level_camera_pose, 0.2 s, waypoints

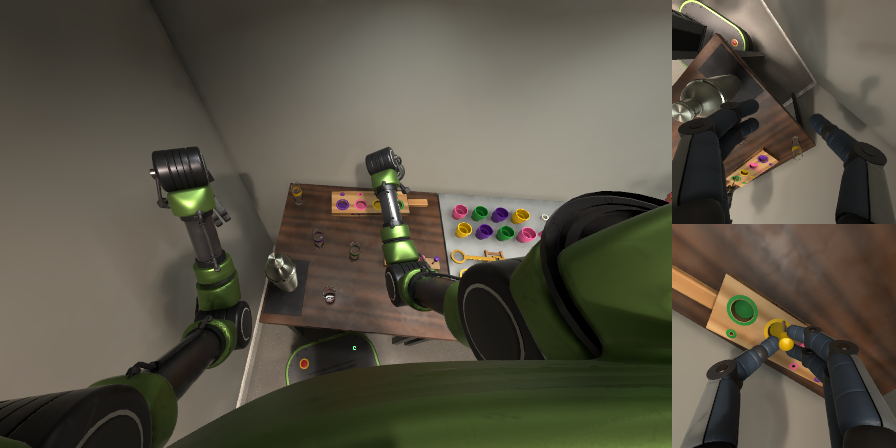R 188 756 554, 0 100 0, -78 0 -63, 6, tips 0 -13 145, 12 12 147, -12 9 147. L -326 563 364, 0 100 0, -66 -1 75, 56, tips 0 37 146, 12 -35 146, -12 -35 146. Base. Head -15 60. Camera 885, 0 87 50, 100 0 0
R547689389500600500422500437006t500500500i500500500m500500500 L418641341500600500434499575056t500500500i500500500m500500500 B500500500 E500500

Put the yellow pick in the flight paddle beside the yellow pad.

R546690406500600500419500441000t500506498i500493498m500497499 L418641341500600500434500575056t500500499i500499500m500499500
